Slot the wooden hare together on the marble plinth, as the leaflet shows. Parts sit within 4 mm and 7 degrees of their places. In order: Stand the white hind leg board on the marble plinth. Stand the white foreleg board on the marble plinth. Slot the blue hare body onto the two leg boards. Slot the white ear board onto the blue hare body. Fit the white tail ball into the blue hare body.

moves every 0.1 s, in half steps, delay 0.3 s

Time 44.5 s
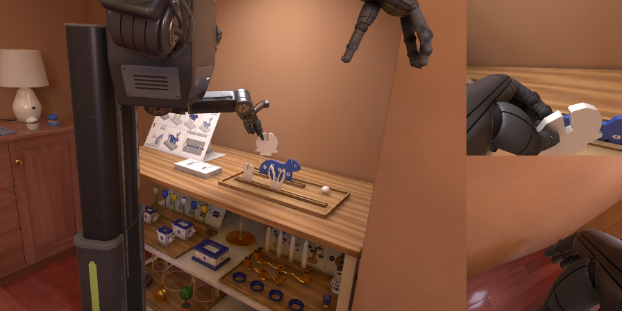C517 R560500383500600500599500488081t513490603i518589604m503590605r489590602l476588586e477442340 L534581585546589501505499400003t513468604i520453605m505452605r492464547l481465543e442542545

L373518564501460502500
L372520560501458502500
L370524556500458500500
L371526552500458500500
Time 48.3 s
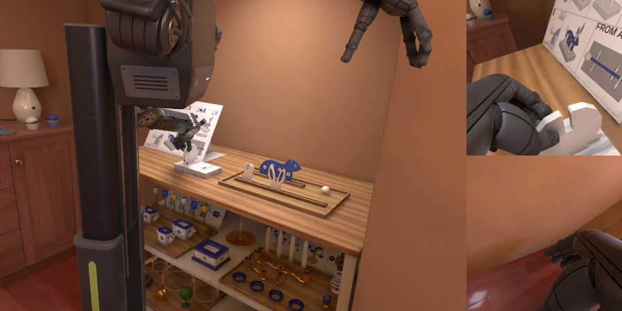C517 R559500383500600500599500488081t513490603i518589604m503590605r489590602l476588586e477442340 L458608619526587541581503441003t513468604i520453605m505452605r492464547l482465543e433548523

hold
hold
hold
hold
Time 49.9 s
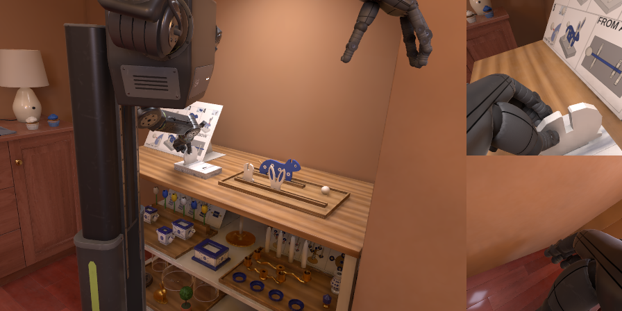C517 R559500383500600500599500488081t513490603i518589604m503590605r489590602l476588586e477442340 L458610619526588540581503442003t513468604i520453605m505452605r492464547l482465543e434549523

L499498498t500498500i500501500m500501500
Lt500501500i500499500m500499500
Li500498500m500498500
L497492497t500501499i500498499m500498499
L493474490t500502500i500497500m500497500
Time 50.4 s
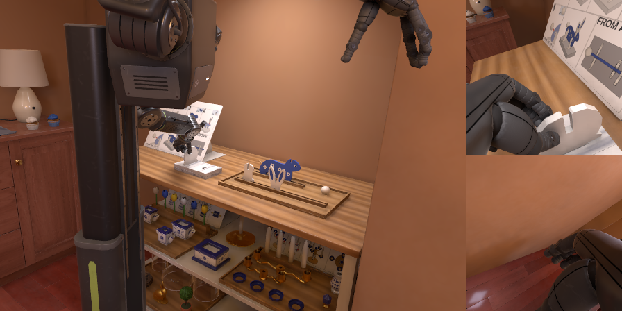C517 R559500383500600500599500488081t513490603i518589604m503590605r489590602l476588586e477442340 L458610619526588540581503442005t512470605i519452606m505452605r492464547l482465543e434549523

L486452479t500507500i500493500m500494500r500501502l500501502
L480428468500502500500r500501503l500501503e452466470
L491420469499508504500m500496500r500503504l501502505e450458477
L521428488499520511500r500501505l500501503
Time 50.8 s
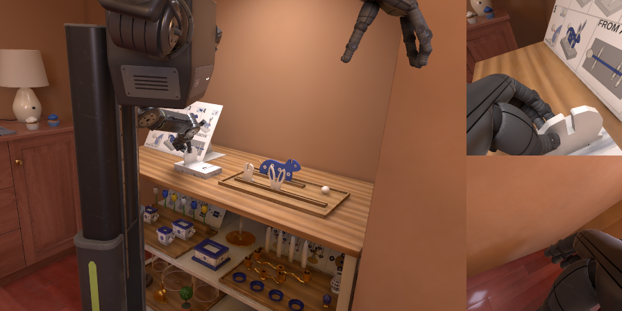C517 R560500383500600500599500488081t513490603i518589604m503590605r489590602l476588586e477442340 L457607617526588540581503442013t512473604i519448605m505448605r492464547l481465543e432547521

L554446507496532516500t500501500l500500502
L578464525495540520500r500499503l500500501
L590476530494542523500r500500502l500500501
L592482532494542523500l501501502
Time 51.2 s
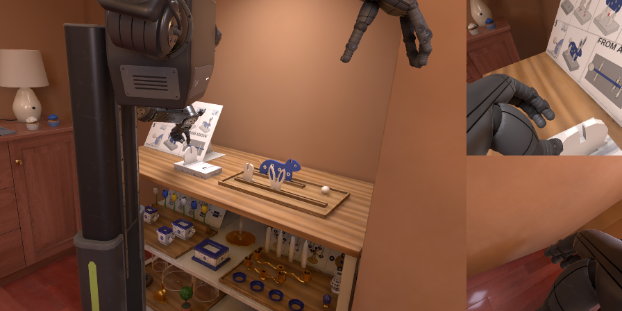C517 R559500383500600500599500488081t513490603i518589604m503590605r489590602l476588586e477442340 L457596614525589539577505437021t512477604i519444605m505444605r492466552l482467547e426543519

L595486527494542523500e526496561
L596486522496542522500r500500501e531500558
L598488515496542522500l500500501
L598488509496544522500
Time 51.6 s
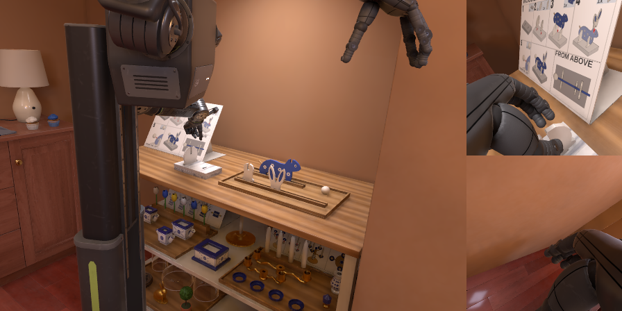C517 R560500383500600500599500488081t513490603i518589604m503590605r489590602l476588586e477442340 L472592619522593530559512420021t512477604i519444605m505444605r492466555l482467549e427540529

L598492501496544522500
L597494491496542522500
L596496481496542522500e530482554
L593496467494542523500
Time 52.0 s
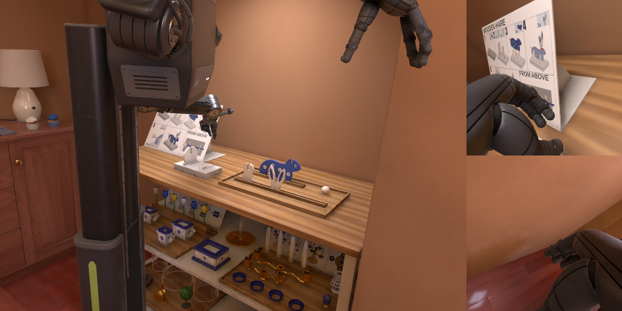C517 R560500383500600500599500488081t513490603i518589604m503590605r489590602l476588586e477442340 L488590621516596523536516408021t512477604i519444605m505444605r492466556l482467550e432539538

L587498456494542523500
L580502446494542523500
L574506437494542523500
L567508431494544523500e520484532
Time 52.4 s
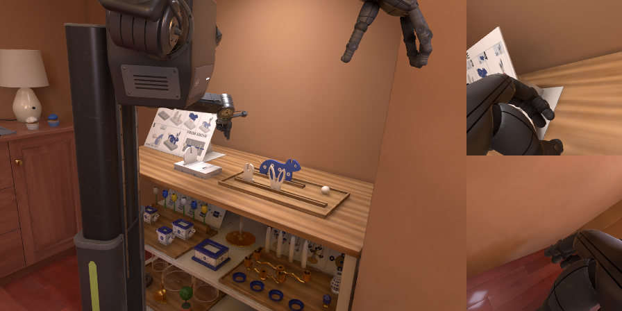C517 R560500383500600500599500488081t513490603i518589604m503590605r489590602l476588586e477442340 L504590617508598518511517402021t512477604i519444605m505444605r492466556l482467550e438537547

L561510424493542521500e519484530
L556512419493542521500e518486528
L549516417494542523500e522490525
L544522414494542523500e523492522
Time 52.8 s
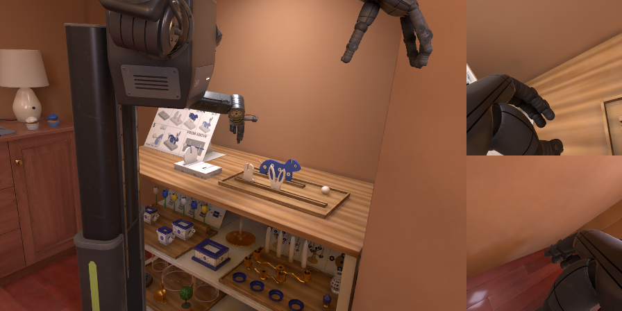C517 R560500383500600500599500488081t513490603i518589604m503590605r489590602l476588586e477442340 L516591607498599514485514402021t512477604i519444605m505444605r492466556l482467550e442535553

L537528419495542520500e524494520
L529534427495538520500
L521538442495532518500
L512536461496526514500
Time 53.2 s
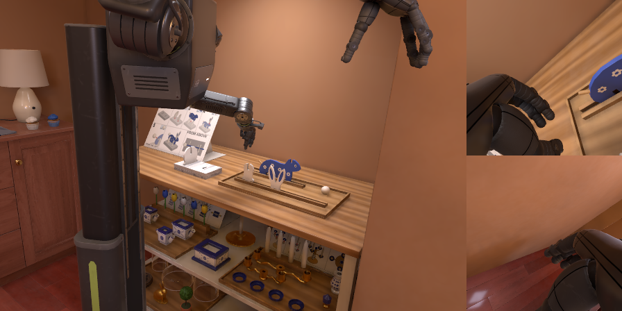C517 R560500383500600500599500488081t513490603i518589604m503590605r489590602l476588586e477442340 L524594593489598513460508409021t512477604i519444605m505444605r492466556l482467550e445533557

L504532478496518509500
hold
hold
L498502499498502501500
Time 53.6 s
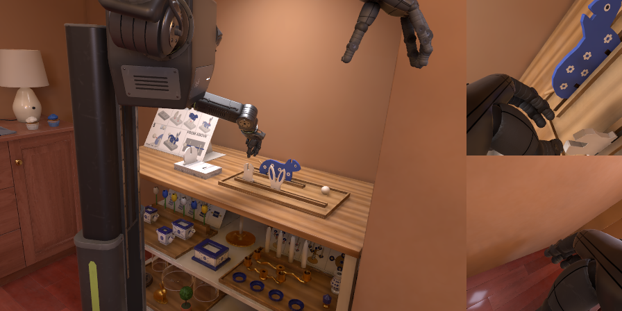C517 R560500383500600500599500488081t513490603i518589604m503590605r489590602l476588586e477442340 L527600584481597514444501417021t512477604i519444605m505444605r492466556l482467550e449533559

L498500499
hold
hold
L496514501
